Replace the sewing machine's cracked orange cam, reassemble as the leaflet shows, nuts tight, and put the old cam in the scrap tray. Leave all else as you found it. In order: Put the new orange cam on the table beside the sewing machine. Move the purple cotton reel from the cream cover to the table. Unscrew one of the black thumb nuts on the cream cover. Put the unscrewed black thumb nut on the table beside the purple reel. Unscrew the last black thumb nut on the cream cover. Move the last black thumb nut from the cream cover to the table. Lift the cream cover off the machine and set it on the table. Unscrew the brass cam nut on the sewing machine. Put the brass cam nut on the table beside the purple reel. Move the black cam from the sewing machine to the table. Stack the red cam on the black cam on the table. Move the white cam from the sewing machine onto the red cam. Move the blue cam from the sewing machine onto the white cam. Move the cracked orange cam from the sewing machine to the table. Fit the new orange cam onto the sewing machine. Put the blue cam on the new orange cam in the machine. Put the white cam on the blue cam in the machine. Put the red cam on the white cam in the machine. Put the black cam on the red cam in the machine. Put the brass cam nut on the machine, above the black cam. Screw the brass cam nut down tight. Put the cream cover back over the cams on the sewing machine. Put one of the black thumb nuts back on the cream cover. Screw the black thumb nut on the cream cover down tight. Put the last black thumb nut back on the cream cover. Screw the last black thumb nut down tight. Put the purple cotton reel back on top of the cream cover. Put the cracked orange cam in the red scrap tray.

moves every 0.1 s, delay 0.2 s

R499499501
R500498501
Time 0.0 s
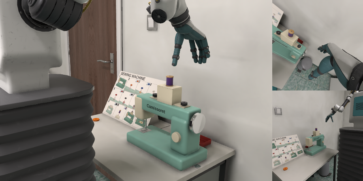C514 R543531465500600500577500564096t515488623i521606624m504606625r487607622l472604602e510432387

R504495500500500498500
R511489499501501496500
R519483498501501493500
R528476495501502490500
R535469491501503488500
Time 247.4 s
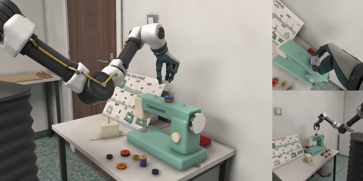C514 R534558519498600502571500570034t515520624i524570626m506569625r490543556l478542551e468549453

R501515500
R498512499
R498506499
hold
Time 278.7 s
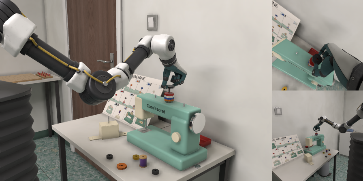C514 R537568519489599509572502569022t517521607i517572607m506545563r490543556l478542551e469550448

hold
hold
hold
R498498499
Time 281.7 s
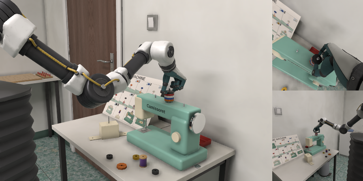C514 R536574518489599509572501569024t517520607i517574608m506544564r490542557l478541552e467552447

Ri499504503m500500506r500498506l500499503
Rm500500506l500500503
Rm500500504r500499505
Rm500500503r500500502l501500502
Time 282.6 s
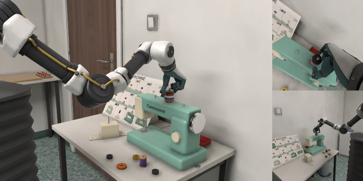C514 R536574518489599509572502569035t516512611i515581612m506544574r490540566l479540558e467552447

R498473500
R498472499
R499476499l500500501
R499484500
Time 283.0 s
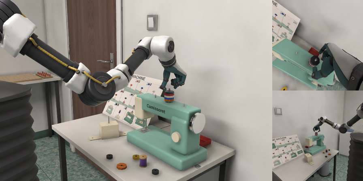C514 R536566518490599509572501569035t516512611i515581612m506544574r490540566l478539559e469549448

hold
hold
hold
Rt500500501i500501501m500500501
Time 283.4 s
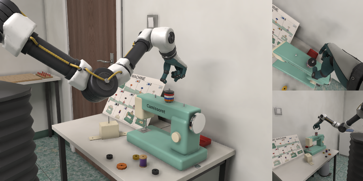C514 R536561518489599509572501569035t516512611i515581612m506544574r490540566l478539560e470548449

Rt501496507i501507508m499500512
Rt502488511i503516512m499512533
Rt501481511i505520510m499541547
Rt499481506i507515504m501556537
Ri504505502m501545518
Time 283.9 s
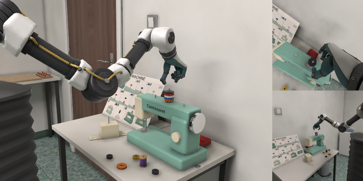C514 R536561518489599509572501569052t517504620i516594622m505548597r490540566l478539560e470548449

Ri504503500m501528503
hold
hold
Rt500499500
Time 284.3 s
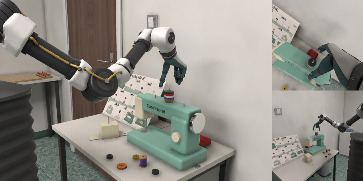C514 R536561518489599509572501569096t515488623i523605624m506603626r490540566l478539560e470548449

R495497499500499500500t500511501i500488501m500488500
R489497498499498500500m500488500
R478497496499497499500t500514501i500487500m500488500
R465497494499496498500i500489500m500488500
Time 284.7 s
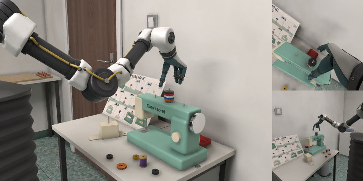C514 R535561518489599509572502570092t515492624i523599626m506599626r490540566l478539560e470548448

R456502490499494498500i500488500m500488500
R453511487498493498500i500487500m500488500
R455523484498493498500t499501498i500495500m500495500
R462533484498493499500t499508499i500495500m500495500
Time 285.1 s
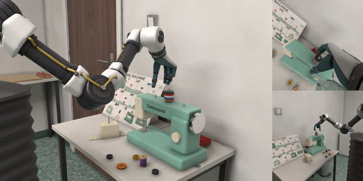C514 R521562515492599506567501574064t516505626i523584625m506584625r490540566l478539560e466556437

R470542484498493499500t500511500m500496500
R477547485499493498500t500506500i500499500m500499500
R483549486499493498500t500503500i500497500m500496499l501500499
R486550487499493498500t500504500i500499500m500499500l501500500
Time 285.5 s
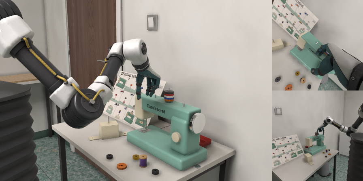C514 R507577508494600503559501581050t515512624i523577625m506578626r490540566l478539560e458563422

R490551489499494498500i500498500m500498500
R492552491499494498500t501510499i500496499m500496499r500501498l500500498
R494552493499495498500t500501500i500501500m500501500r500500501l500499500
R495553494499495498500r500500501
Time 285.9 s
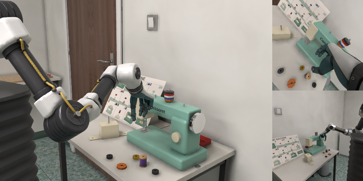C514 R502602502497600501550501586043t515517624i523575625m506575625r490540565l479540559e449568415

R495552496499496498500l500500501
R497547498500497498500
R498538500500498499500
R498526500
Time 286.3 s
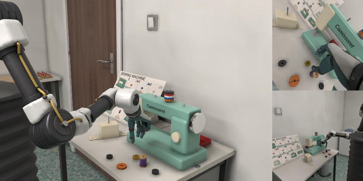C514 R501621500499600500545501589045t515517624i523577625m506577625r490540566l479539559e440573417

R499512501
hold
hold
hold
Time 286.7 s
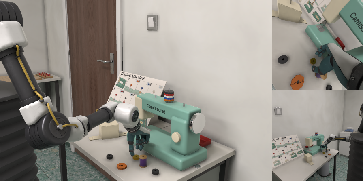C514 R500631500500600500544500590045t515517624i523577625m506577625r490540566l479539559e438574419

R499499500
hold
R499503500
R499507501
R500511501
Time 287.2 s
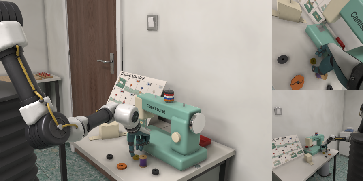C514 R500632500500600500544500590045t515517624i523577625m506577625r490540566l479539559e438574419

R500512501
R499510500
R499506500
R500502500500499499500
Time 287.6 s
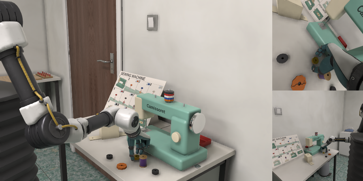C514 R501637500499600500544500590045t515517624i523577625m506577625r490540566l479539559e437575421

hold
R499499501500500500500
hold
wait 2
Rm501500500
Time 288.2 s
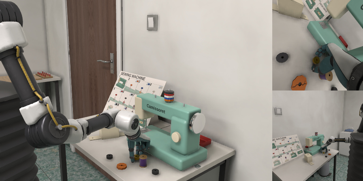C514 R501638501500600500544500590045t515516624i523577625m507577625r490540566l479539559e437575422

R499499501
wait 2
Ri501500500
hold
Rt500501500
Rt500505500i500495500m500495500
hold
Rt500505500i499495500
Rt500505500i500495500m500495500
Rt500505500i500495500m500495500
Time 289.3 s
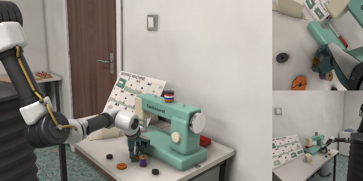C514 R501638501500600500544500590038t515519625i524573625m507573625r490540566l479539559e437575422

Rt500505500i500495500m500495500
Rt500506500i500495500m500495500
R500500501t500506500i500495500m500495500
Rt500506500i500495500m500495500
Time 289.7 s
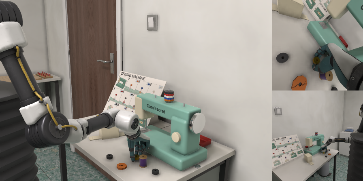C514 R501638501500600500544500590029t515523625i524567625m507567625r490540566l479539559e437575422

Rt500502499m499500500
Rt500508498i499498499m499498499r500500499
Rt501514496i499496498m499496498r500500497l500500498
Rt501518495i499494497m500493497
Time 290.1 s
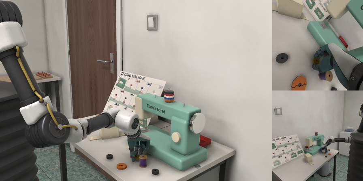C514 R501638501500600500544500590024t515525625i524563626m506565625r490540566l479539559e437575422

Rt501516496i499493498r500500497l501500497
Rr500500497
R499499500l501501498
Rr500500497l500500498
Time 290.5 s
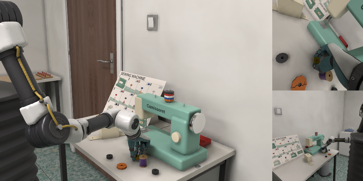C514 R501638501500600500544500590022t515527624i524564625m506564625r490540562l479539556e437575422

hold
Rr500500497l500500498
R499498500
R499493500r499501497l500501498
R500486501
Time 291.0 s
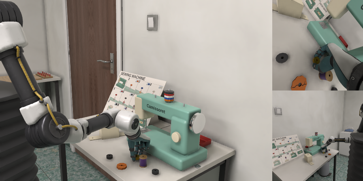C514 R501638501500600500544500590022t515527624i524564625m506564625r491540559l479540553e437575422

R503476502
R506468503500499500500r500501499l500501499
R509459504500498500500
R512451505500497500500
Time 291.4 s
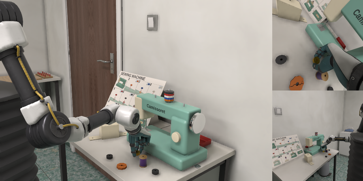C514 R502628501500600500543500590022t515527624i524564625m506564625r490541557l478541552e440574420

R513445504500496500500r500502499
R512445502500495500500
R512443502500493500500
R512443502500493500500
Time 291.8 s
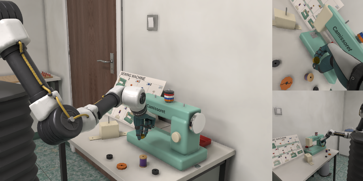C514 R507609503500600500538500592022t515527624i524564625m506564625r490543556l478541551e451567417

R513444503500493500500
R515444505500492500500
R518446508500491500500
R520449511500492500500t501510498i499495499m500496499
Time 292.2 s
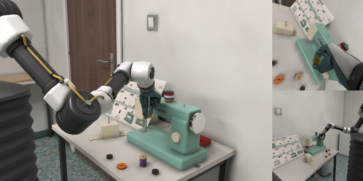C514 R513586504501600500528500596013t515533623i523561624m506561624r490543556l478541551e464556416

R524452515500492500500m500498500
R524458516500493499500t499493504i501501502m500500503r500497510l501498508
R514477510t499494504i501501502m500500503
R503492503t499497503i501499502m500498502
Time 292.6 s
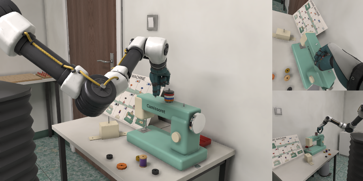C514 R523566509501600500517500599001t516541622i523556624m506557624r490542558l478541553e473548430

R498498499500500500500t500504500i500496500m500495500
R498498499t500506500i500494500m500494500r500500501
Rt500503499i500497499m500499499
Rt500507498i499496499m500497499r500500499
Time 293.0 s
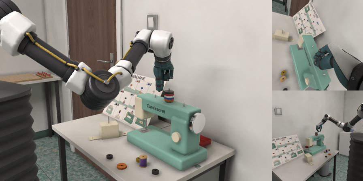C514 R524565510501600500516500599000t515540624i524554626m506553626r490540566l479539559e473548432

R498499500t501509497i499495498m500496498r500500498l500500498
R493502498500502499500t500501499i500502500m500502500l500500499
R486506495500504499500t500486501i502514501m500515501r500500501
R477516494499508498500t500476501i501522501m500522501l500500501
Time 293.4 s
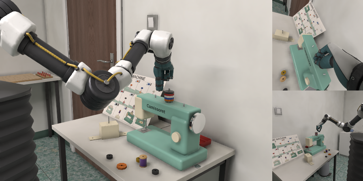C514 R524566510501600500517500599000t515543624i524552625m506552625r490540564l479539558e473548431

R469526495499513497500t500477501i500520500m500519500
R466538498499516496500t500486500l500500501
R469546500499518496500
R476550498498519496500
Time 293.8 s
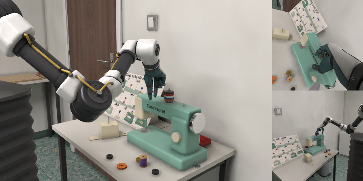C514 R513576508505600498533500594039t515520625i524574626m506574625r490540566l479539559e464558424

R481553496497519496500m500501500
R487554492496519496500
R491555489497518496500
R494554486497516496500
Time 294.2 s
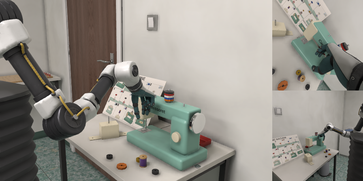C514 R505598506509599493558500582042t515518624i524575625m506575625r490540566l479539559e443573427

R495554484497515496500
R498550483497512497500
R499544483498510498500
R500532487499506498500
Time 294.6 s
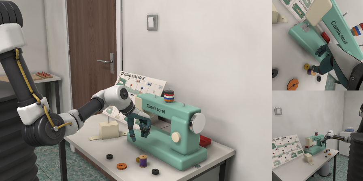C514 R504621499512599487574500568042t515518624i524575625m506576625r490540566l479539559e430578427

R500520492499503499500
R500509497
hold
hold
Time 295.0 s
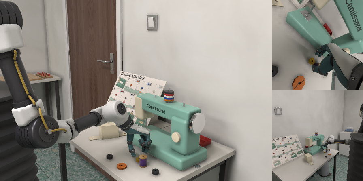C514 R504631495512598485578500563042t515518624i524575625m506576625r490540566l479539559e428578426

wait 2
R499502500500501500500
R499506500
R499510500
R499512501
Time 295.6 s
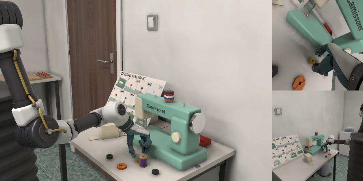C514 R504632495512598485578500563042t515518624i524575625m506576625r490540566l479539559e427579427

R499510501
R500506500
hold
hold
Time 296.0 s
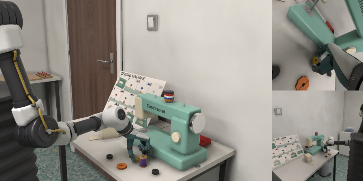C514 R504637495512598485578500562042t515518624i524575625m506576625r490540566l479539559e427579428

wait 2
Rt500506500i500495500m500495500
hold
Ri500495500
Rt500505500i500495500m500495500
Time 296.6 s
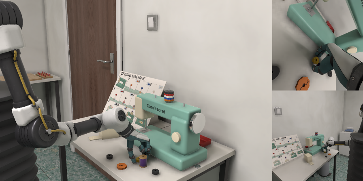C514 R504637495512598485578500562037t515521625i524573625m506573625r490540566l479539559e427579428

Rt500504500i500495500m500495500
Rt500504500i500495500m500495500
Rt500505500i500495500m500495500
Rt500501500i500499500m500499500
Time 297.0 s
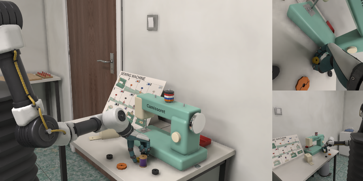C514 R504637495512598485578500562026t515526625i524567625m506567625r490540566l479539559e427579428

Rt500506498i499497499m500498499r500500499
Rt501512497i499495498m500496498r500500497l500500498
Rt501516496i499493498m500494498l501500497
Rt501514496m500494498r500500497
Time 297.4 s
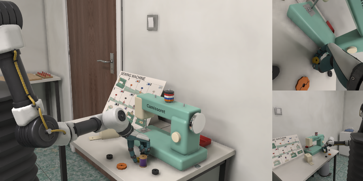C514 R504637495512598485578500562023t515527624i524565625m506566625r490540565l479539559e427579428

Rt501514496i499492498m500493498r500500497l501501498
Rr500500497l500500498
Rr500500497l500500498
hold
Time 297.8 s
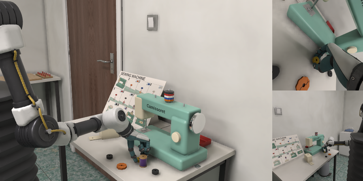C514 R504637495512598485578500562022t515528624i524565625m507566625r490540561l479540556e427579428

R498496501r500501497l500501498
R498491502
R497484503
R496476505i498492498m499493497r499501498l500501498
R495469505500499500500
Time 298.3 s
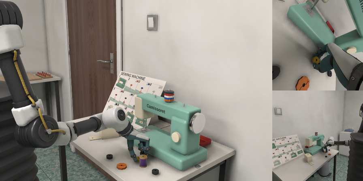C514 R504634496512598485578500562022t515528624i524565625m507566625r490541558l479541553e427579428

R497466505500498500500
R501462506500495500500r500502499
R507454509500491500500
R510449511500488500500
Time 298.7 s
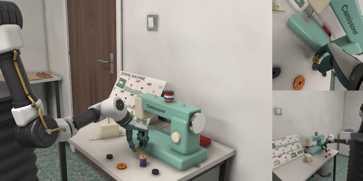C514 R503621498513598486576500565022t515528624i524565625m506565625r490542556l478542551e428578427

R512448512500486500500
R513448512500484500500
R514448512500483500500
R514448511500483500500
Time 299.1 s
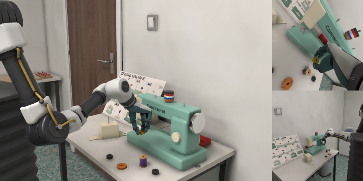C514 R507603502515598488564500577022t515528624i524565625m506565625r490543556l478542551e441574427

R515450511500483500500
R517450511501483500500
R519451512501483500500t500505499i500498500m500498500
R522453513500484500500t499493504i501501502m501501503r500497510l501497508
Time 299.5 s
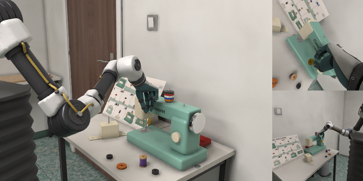C514 R515580508518598493540499592002t516541621i523558623m506559623r490543556l478542551e457564429

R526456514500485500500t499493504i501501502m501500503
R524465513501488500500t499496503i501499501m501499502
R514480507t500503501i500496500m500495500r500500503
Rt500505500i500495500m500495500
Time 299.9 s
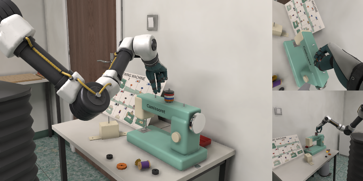C514 R524564513519598497521499598008t515535624i523559625m506559625r490540564l479539558e469552437

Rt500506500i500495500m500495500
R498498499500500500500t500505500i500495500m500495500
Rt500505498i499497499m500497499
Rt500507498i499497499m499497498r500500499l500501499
